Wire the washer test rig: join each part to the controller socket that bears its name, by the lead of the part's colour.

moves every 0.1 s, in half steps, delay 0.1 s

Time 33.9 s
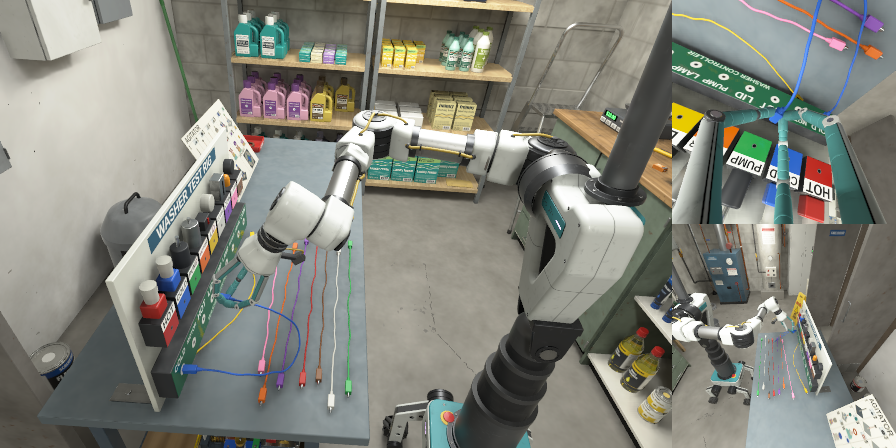C536 R448652388449586505488499401005t500479697i503501699m497500700e525587466

R463464453500484500500t500527490i461478475m540479474
R469482477i460478474m541478473
R483490488t500528489i458477473m542477472
R494494496501498502500t500529489i457476472m543477471
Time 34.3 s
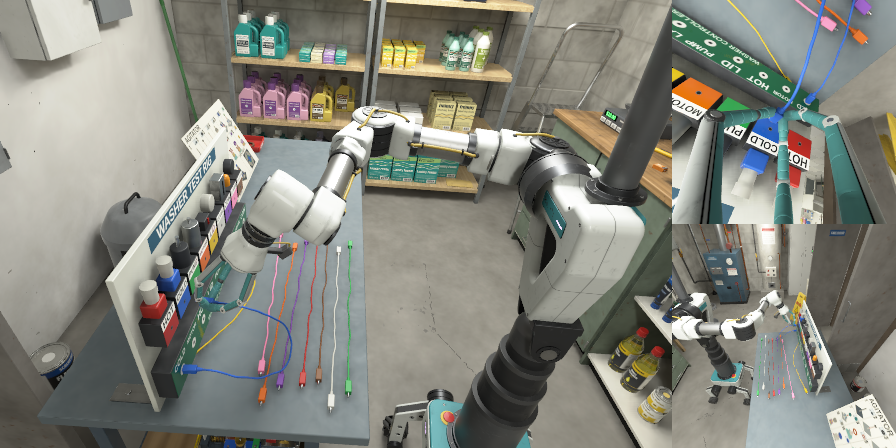C536 R443645378449586500500500400005t500480697i503501699m497500699e524584459

Rt500530489i456476471m544476470
Rt500531488i455475469m545475469
Rt500532487i454474468m546475467
Rt500533487i453474467m547474466
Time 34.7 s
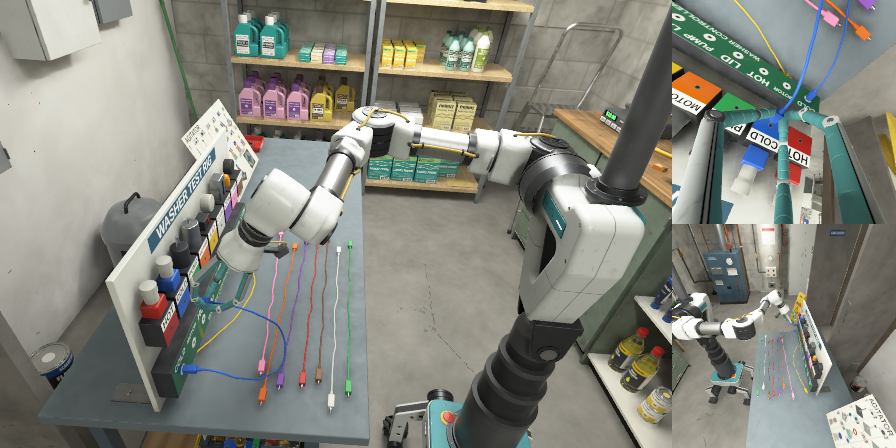C536 R442644378448586500501500400005t500480697i503501699m497501699e524583459

Rt500533486i452473466m548473465
R498498496500498500500t500534486i451472465m549473464
R494498496500492500500t500535485i451472463m550472462
R489498496500490500500t500536485i450471462m551472462
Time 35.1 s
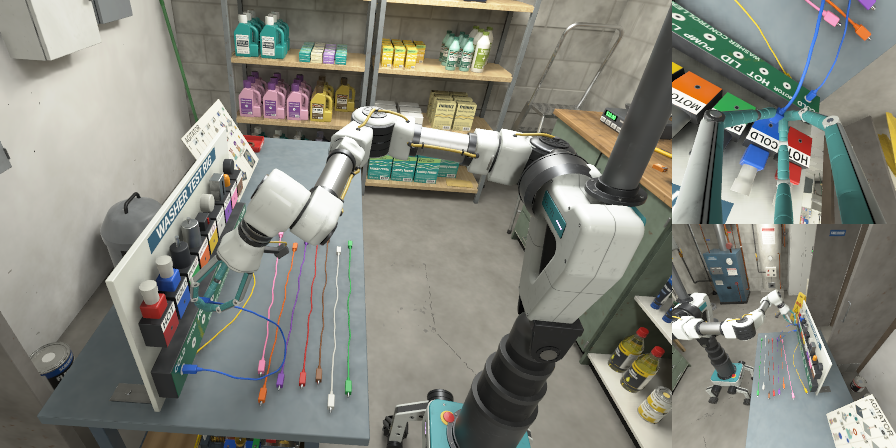C536 R442644378448586500501500400004t500481696i503502699m497501699e524583459

R486498498
R486498498
R485498496
R488498497
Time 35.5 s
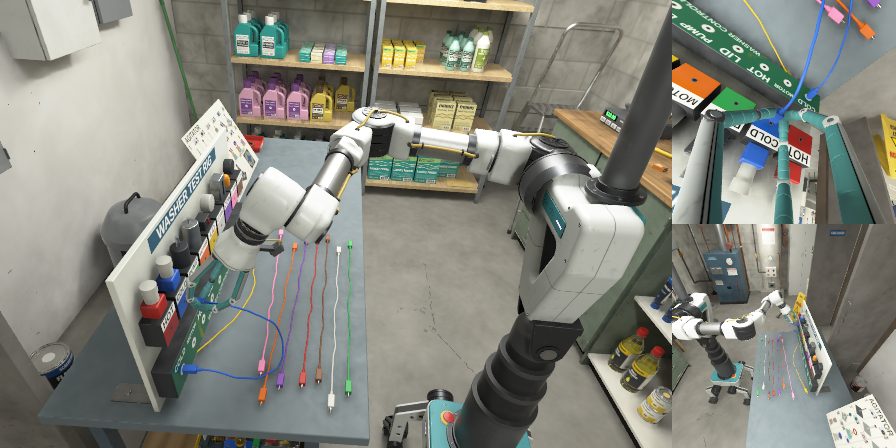C536 R440644378449586497505500400004t500481696i503502699m497501699e524584459

hold
hold
R497498499500500500500
hold
Rt500535485
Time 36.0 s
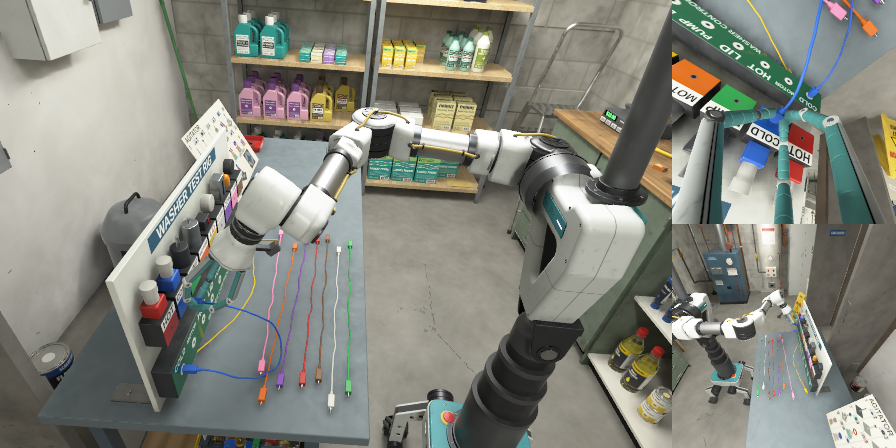C536 R439644378449586497505500400004t500481696i503502699m497501699e524584458

hold
R488500497
R471500498
R466502498
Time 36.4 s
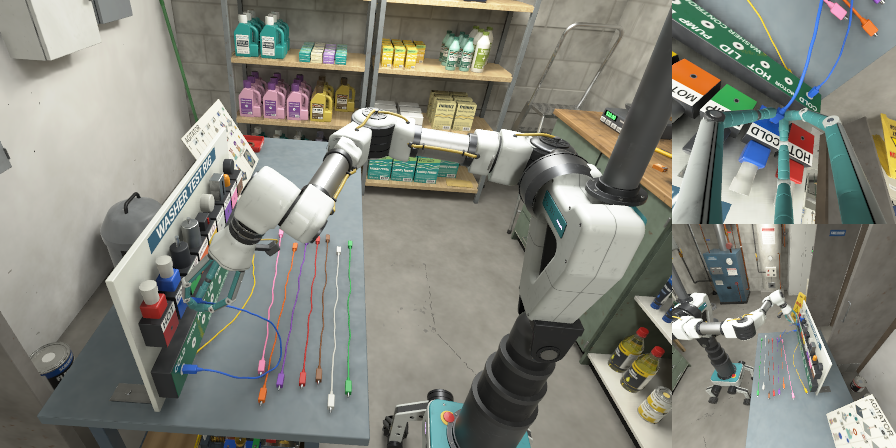C536 R438644378449586497505500400004t500481696i503502699m498501699e524584458

R471500500
R484500499
R493500499
R497500499
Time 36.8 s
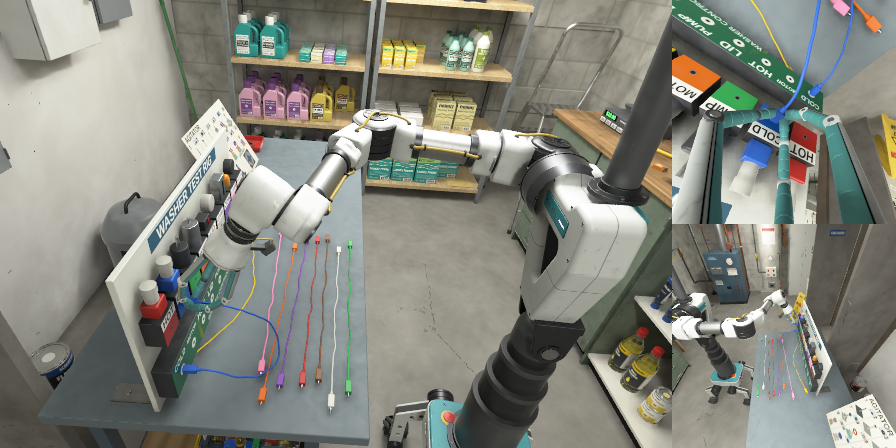C536 R436644378449586497505500400004t500481696i505501699m499501699e523584456

hold
hold
hold
Rt500530489i454474468m545474468
Rt500483501i499500499m499501499
